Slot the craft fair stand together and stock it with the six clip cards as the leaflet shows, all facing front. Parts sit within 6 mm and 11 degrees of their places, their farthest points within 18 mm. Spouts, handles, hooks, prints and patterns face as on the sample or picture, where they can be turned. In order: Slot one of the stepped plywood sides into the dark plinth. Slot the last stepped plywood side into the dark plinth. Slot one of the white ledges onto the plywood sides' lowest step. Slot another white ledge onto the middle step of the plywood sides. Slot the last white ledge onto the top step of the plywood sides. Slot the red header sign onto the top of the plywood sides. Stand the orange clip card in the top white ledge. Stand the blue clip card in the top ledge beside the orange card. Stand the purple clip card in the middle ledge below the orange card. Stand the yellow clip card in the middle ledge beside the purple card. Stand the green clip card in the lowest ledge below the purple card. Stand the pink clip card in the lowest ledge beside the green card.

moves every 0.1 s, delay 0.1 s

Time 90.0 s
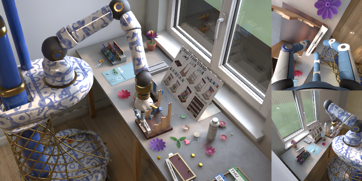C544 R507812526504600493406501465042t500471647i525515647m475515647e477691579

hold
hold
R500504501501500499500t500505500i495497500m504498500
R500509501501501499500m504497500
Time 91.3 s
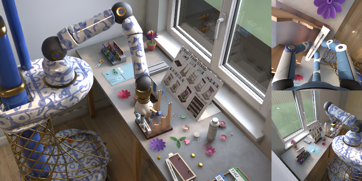C544 R507818526505600494406503467030t500477647i520511647m480512646e479695577

Rt500505500i495497500m504497500
Rt500501500m504497500
Ri500500499m504497500
Rt500500499m505497499
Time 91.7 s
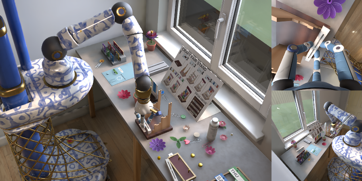C544 R507818526505600494406503467021t500480647i515509647m484510647e479695577

Rm505496499
Rm505496499
Rm504496500
Rm505495500
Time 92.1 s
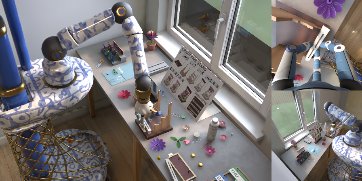C544 R507818526505600494406503466019t500480647i516509646m489509647e479695577

Rm505495499
Rm506494499
Rt500504499i496498499m506493496
Rt500512495i487492493m514488489
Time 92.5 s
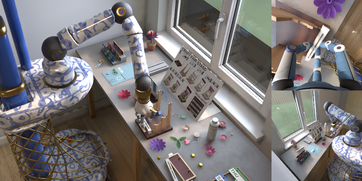C544 R507818526505600494406502466017t500479647i516509646m492508648e479695577

Rt500518491i480488487m521484482
Rt500520490i482489488m520484483
Rt500521489m517485486
Ri484490489m516485486
